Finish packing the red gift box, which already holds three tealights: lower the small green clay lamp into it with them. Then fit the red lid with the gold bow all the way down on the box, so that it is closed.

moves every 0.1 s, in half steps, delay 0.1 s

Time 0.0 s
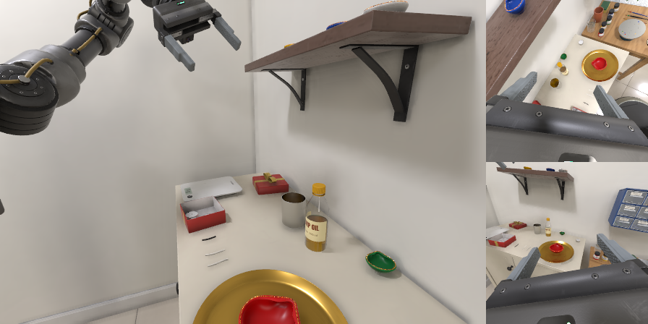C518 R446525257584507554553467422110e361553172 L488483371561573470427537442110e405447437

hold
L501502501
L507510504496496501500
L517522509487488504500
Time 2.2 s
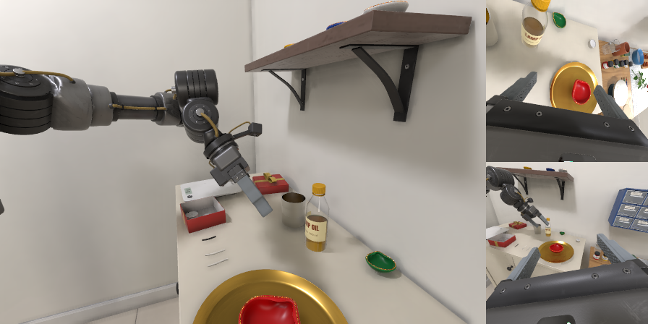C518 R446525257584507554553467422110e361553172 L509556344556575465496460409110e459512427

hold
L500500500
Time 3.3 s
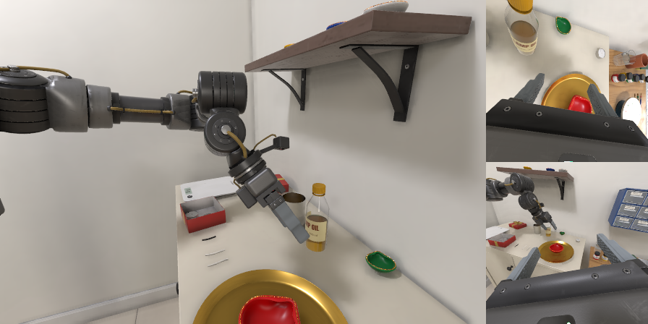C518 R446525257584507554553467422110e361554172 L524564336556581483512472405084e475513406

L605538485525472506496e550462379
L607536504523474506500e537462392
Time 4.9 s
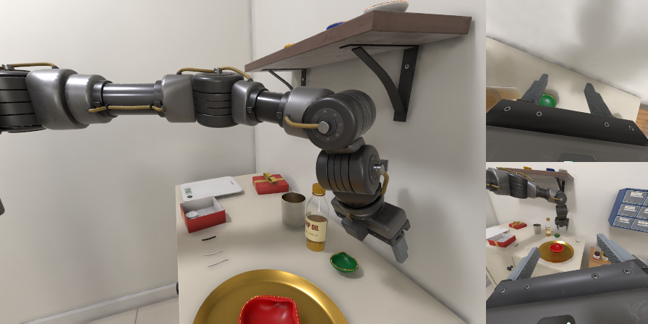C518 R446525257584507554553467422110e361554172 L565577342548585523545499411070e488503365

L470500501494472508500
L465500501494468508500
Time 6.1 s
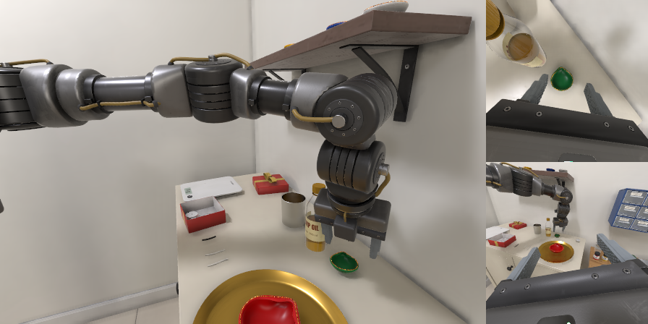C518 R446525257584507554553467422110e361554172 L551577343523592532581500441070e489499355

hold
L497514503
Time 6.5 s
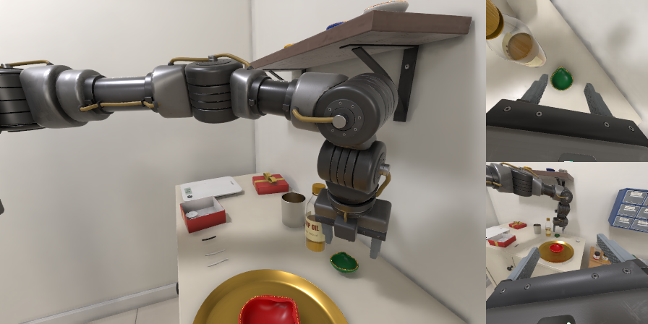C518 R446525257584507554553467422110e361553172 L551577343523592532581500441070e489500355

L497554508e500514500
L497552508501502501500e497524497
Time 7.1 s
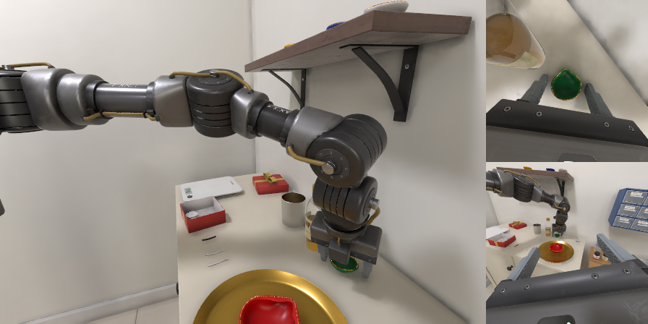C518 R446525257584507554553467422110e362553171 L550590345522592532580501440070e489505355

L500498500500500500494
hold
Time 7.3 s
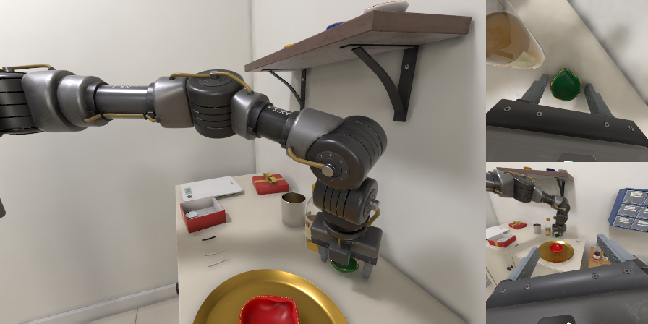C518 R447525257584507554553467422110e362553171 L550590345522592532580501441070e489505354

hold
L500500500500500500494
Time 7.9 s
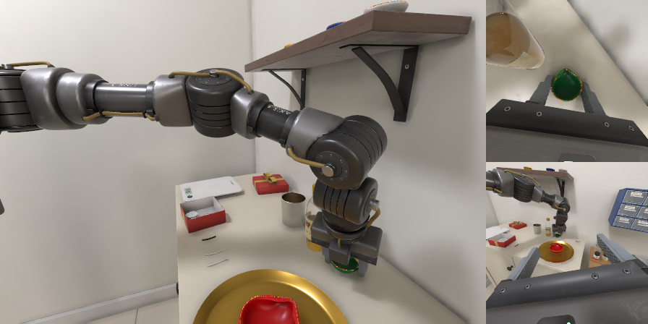C518 R446525257584507554553467422110e361553172 L550590345522592532580501440054e488504354

hold
L499500499500500500494
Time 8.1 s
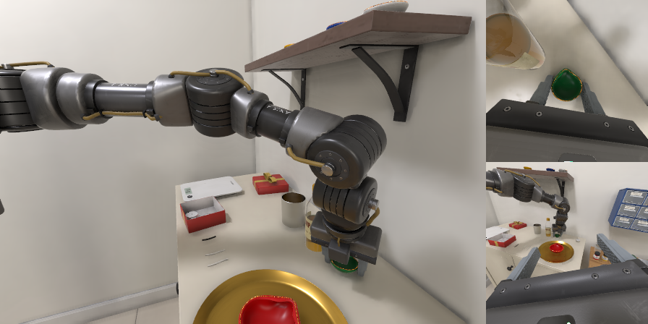C518 R446525257584507554553467422110e361553172 L550590345522592532580501441053e488504354

hold
L500500500
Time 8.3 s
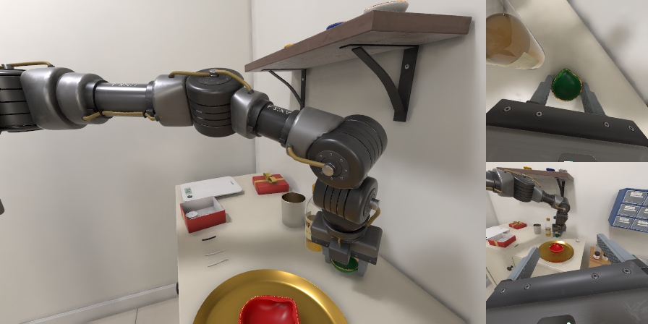C518 R446525257584507554553467422110e361553172 L550590345522592532580501440053e488504354

hold
hold
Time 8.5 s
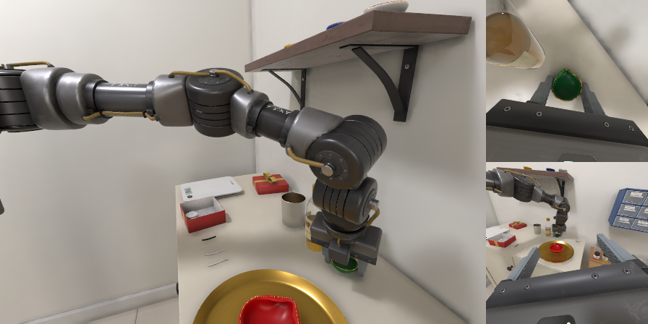C518 R446525257584507554553467422110e361553172 L550590345522592532580501441053e488504354

hold
L497484497
L494468491
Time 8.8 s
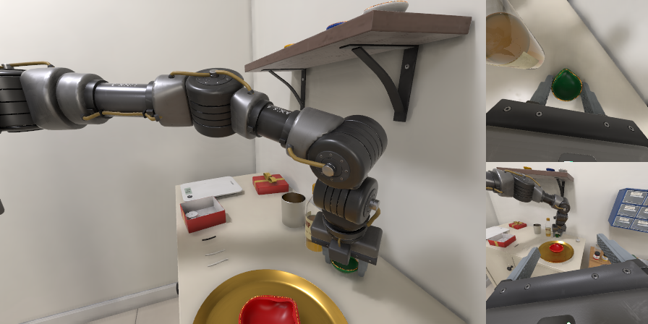C518 R446525257584507554553467422110e361553172 L550590345522592532580501441053e488504354

L485448484
L468440476e500448517
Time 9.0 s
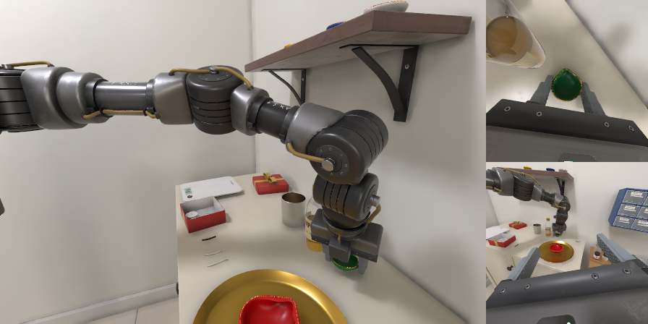C518 R447525257584507554553467422110e361553172 L550587344523592531580501440053e489502355

L444446468e497434523
L418462468500500500500e495432524
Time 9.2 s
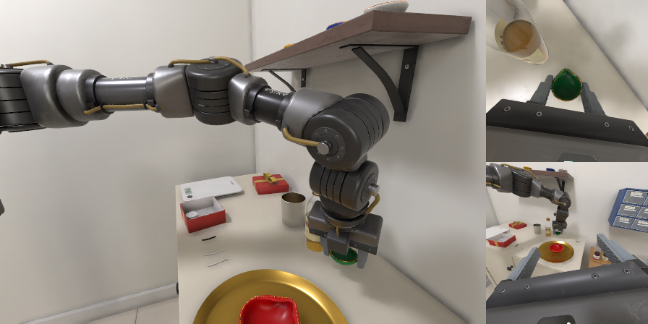C518 R447525257584507554553467422110e361553172 L547582342523592531580500440053e489498357

L403478483e493432530
L400484503e490434535
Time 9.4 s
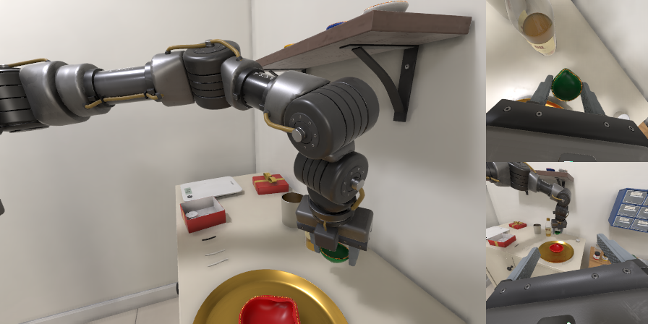C518 R446525257584507554553467422110e361553172 L539577338524592531580500440053e488491359

L403492530e489450549
L410494551e488460559
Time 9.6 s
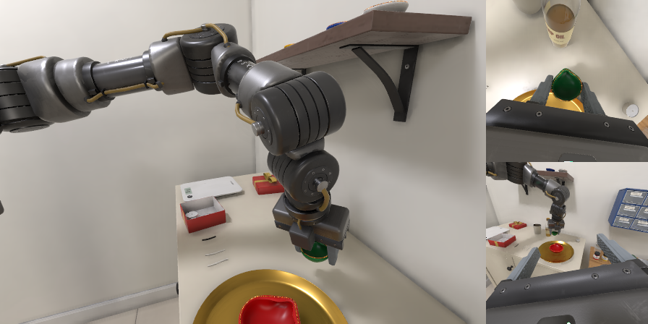C518 R446525257584507554553467422110e361553172 L529576338524592531580499440053e487484362

L420498561e486470563
L433500560e486482561
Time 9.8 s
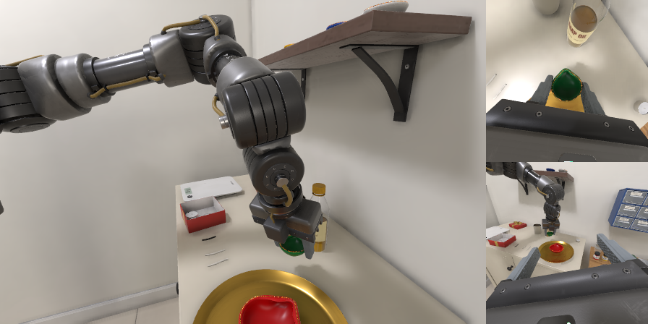C518 R446525257584507554553467422110e361553172 L520575342524592531580500440053e486480369

L450500546
L466500531
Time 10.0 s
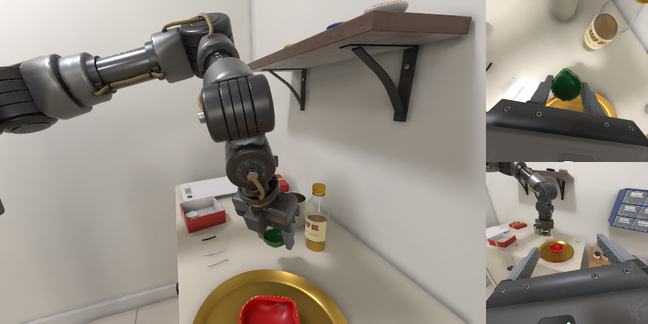C518 R446525257584507554553467422110e361553172 L513575349524592531580500440053e485478375

L483500517
hold
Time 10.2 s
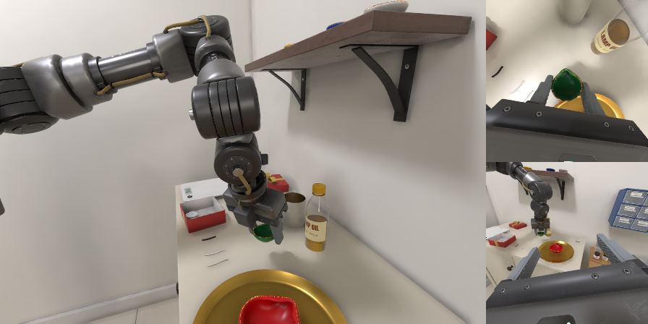C518 R446525257584507554553467422110e361553172 L509575352523592531580500440053e484477379

hold
hold
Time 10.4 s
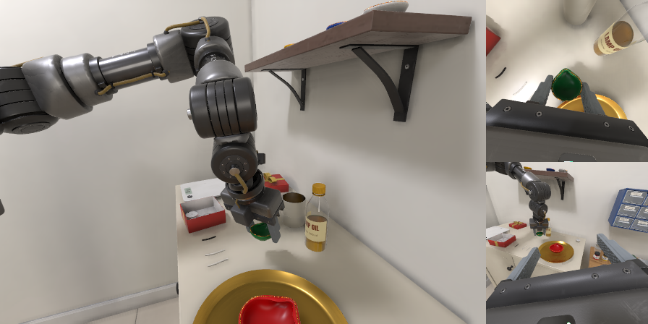C518 R446525257584507554553467422110e361553172 L509575353523592531580500440053e484477380

R500496500 L499496499
R500488500e499488501 L499486499e500486500
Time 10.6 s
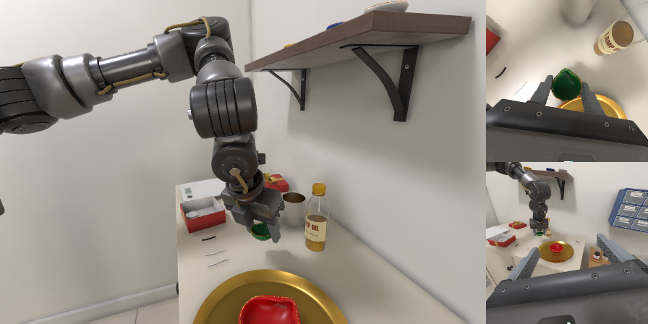C518 R446525257584507554553467422110e361553172 L509575353523592531580500440053e484477380

R500474500e497476503 L500474500e500472500
R497460500e497462503 L500460500e500460500
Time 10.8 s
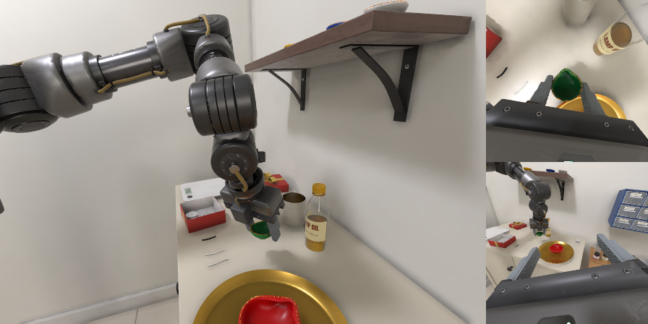C518 R447523257584507554553467422110e362552171 L509573353523592531580500440053e484477380

R497450500e503450497 L499450501e499452501
R500442500e510442493 L500442500e497448503
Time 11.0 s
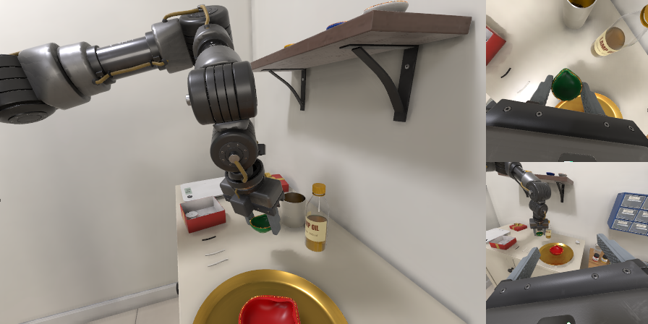C518 R446518257584507554553467422110e361549172 L509569353523592531580500440053e484472380

R500448500e507446496 L500448500e499452501
R500454500e501454499 L500454500e500456500
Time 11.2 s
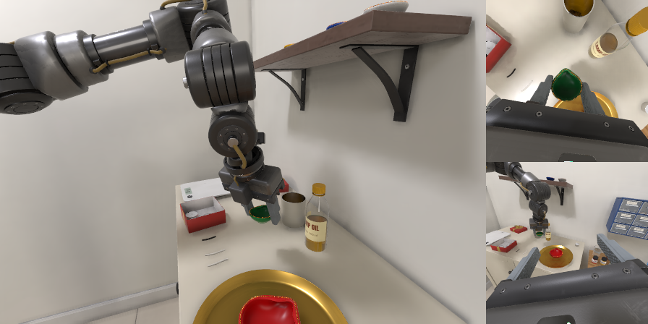C518 R446512257584507554553467422110e362543171 L508563353523592531580500440053e483467380

R500456500e499456501 L500456500e500456500
R500456500e499456501 L499456499e500454500
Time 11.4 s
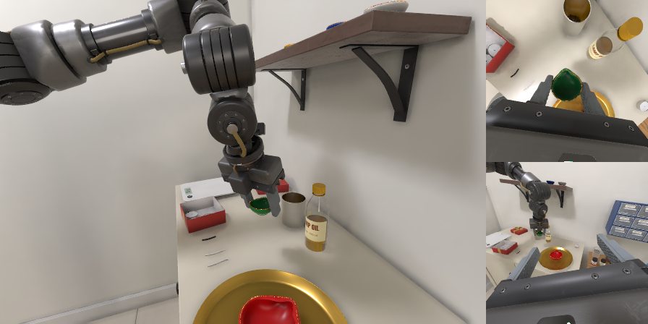C518 R446508257584507554553467422110e363538171 L508558353523592531580501440053e483463380

R499456501e499458501 L499456499e500456500
R500456500e500456500 L500456500e500456500
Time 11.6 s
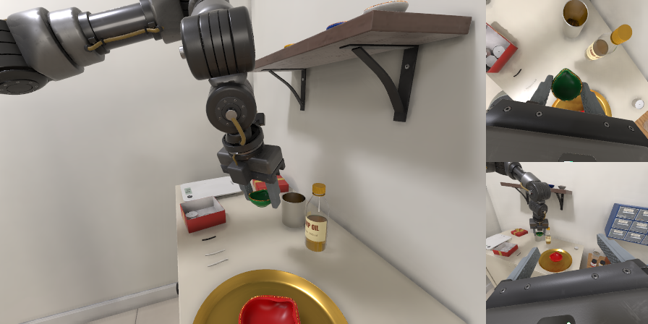C518 R446504257584507554553467422110e363533171 L508554353523592531580500440053e483458380

R500454500e501454499 L500454500e499454501
R500456500e500456500 L500456500e500456500
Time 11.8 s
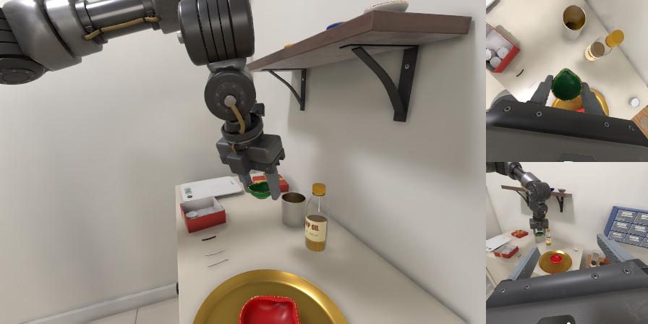C518 R446499257584507554553467422110e363529171 L508549353523592531580500440053e483453380

R497456500e499456501 L500456500e500456500
R499458499e497460503 L500458500e500456500
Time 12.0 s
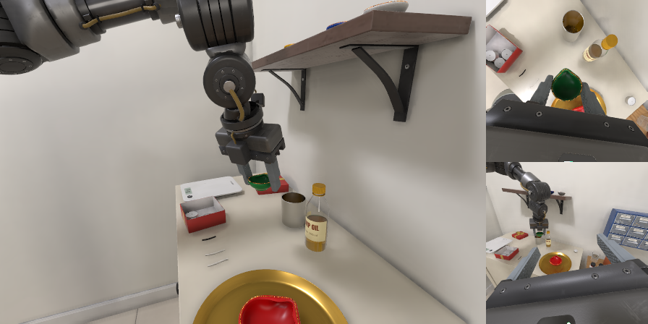C518 R446494257584507554553467422110e363524171 L508545353523592531580500440053e483449380

R500466500e493468504 L500464500e501462499
R500478500e490480507 L500478500e503472497
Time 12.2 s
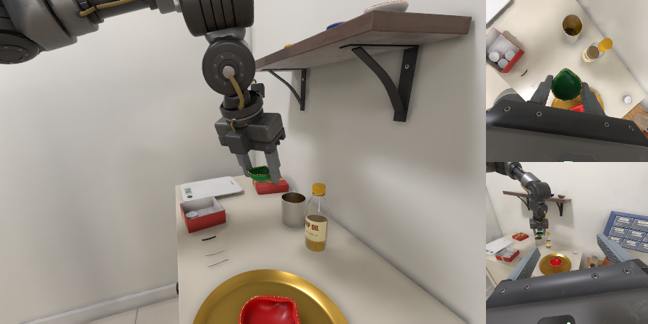C518 R446490257584507554553467422110e362520171 L508540353523592531580500440053e483444380

L500492500
hold
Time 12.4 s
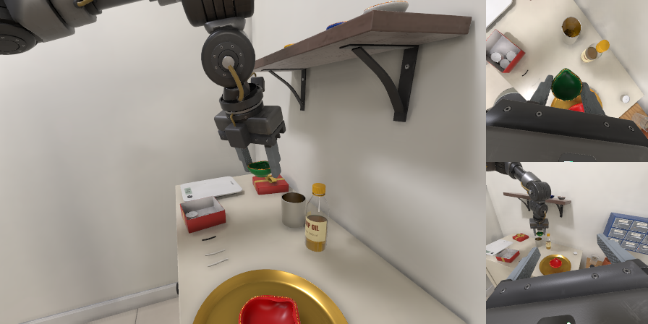C518 R446489257584507554553467422110e361517172 L509539353523592531580500440053e484441380

hold
hold
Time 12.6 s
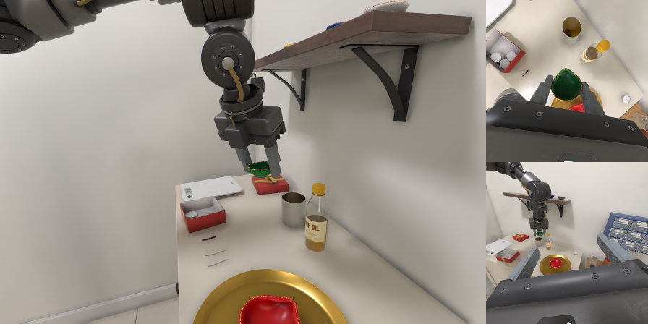C518 R446489257584507554553467422110e361517172 L508539353523592531580500440053e484441379

hold
L489506511500498500500
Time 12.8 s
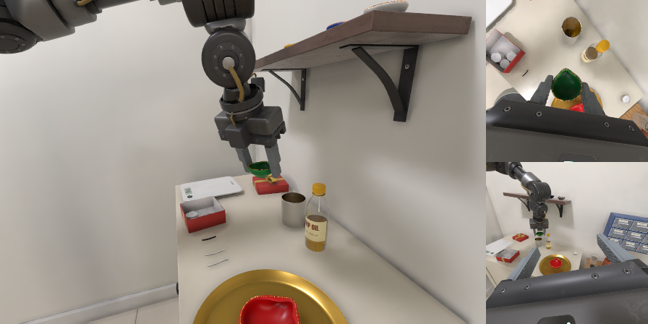C518 R446489257584507554553467422110e361517172 L509539353523592531580500440053e484441379

L478516524500496500500
L463530542500492500500
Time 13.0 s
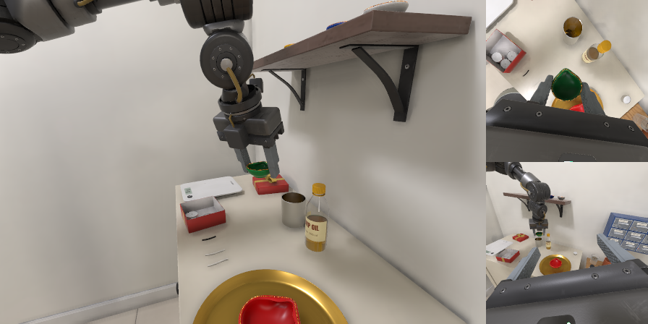C518 R446489257584507554553467422110e361517172 L507540354523592532581500441053e484441380

L453542554500490500500
L444550566500488500500
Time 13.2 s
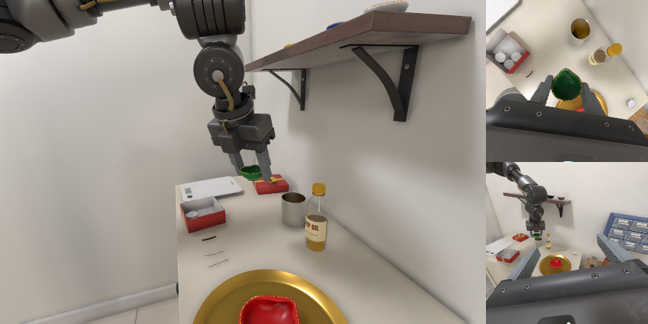C518 R446489257584507554553467422110e361517172 L503543359522592532583500444053e483443383

L438554571500486500500
L435554571500486500500e486536555
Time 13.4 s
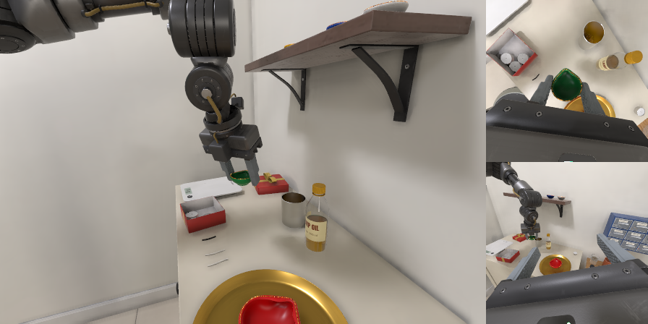C518 R446489257584507554553467422110e361517172 L497549366520592533585500447053e483447388

L434554573500488500500e484538552
L435554571500488500500e482538551
